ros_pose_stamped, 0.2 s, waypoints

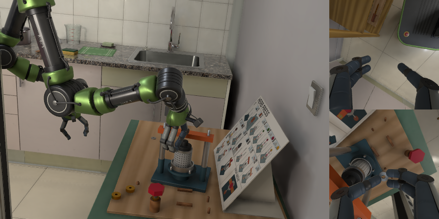R 499 -423 986, -1 -1 -100, -75 -66 1, 9, tips 0 -14 129, 12 13 131, -12 12 130. L 232 228 742, 24 1 -97, -97 -5 -25, 59, tips 0 39 145, 12 -37 146, -12 -37 146. Base. Camera 155 -1387 1500, 28 89 -35, 96 -26 9
right_pose: {position: {x: 0.4992, y: -0.4227, z: 0.9864}, orientation: {x: 0.912, y: -0.411, z: -0.001, w: 0.006}}
right_gripper: {position: 0.0091}
right_thumb: {thumb_x: 0.0000, thumb_y: -0.0142, thumb_z: 0.1293}
right_index: {index_x: 0.0115, index_y: 0.0125, index_z: 0.1311}
right_middle: {middle_x: -0.0115, middle_y: 0.0116, middle_z: 0.1302}
left_pose: {position: {x: 0.2321, y: 0.2280, z: 0.7415}, orientation: {x: -0.718, y: 0.685, z: -0.084, w: 0.091}}
left_gripper: {position: 0.0595}
left_thumb: {thumb_x: 0.0000, thumb_y: 0.0392, thumb_z: 0.1452}
left_index: {index_x: 0.0115, index_y: -0.0374, index_z: 0.1465}
left_middle: {middle_x: -0.0115, middle_y: -0.0374, middle_z: 0.1465}
base: {forward: 0.0000, left: 0.0000, turn_left: 0.000}

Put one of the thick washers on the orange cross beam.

right_pose: {position: {x: 0.4901, y: -0.3424, z: 1.0414}, orientation: {x: 0.915, y: -0.403, z: -0.005, w: 0.007}}
right_gripper: {position: 0.0000}
right_thumb: {thumb_x: 0.0000, thumb_y: -0.0114, thumb_z: 0.1280}
right_index: {index_x: 0.0115, index_y: 0.0103, index_z: 0.1295}
right_middle: {middle_x: -0.0115, middle_y: 0.0099, middle_z: 0.1300}
left_pose: {position: {x: 0.2316, y: 0.2276, z: 0.7418}, orientation: {x: -0.717, y: 0.687, z: -0.084, w: 0.087}}
left_gripper: {position: 0.0596}
left_thumb: {thumb_x: 0.0000, thumb_y: 0.0397, thumb_z: 0.1459}
left_index: {index_x: 0.0115, index_y: -0.0378, index_z: 0.1465}
left_middle: {middle_x: -0.0115, middle_y: -0.0378, middle_z: 0.1465}
base: {forward: -0.0001, left: 0.0000, turn_left: 0.000}
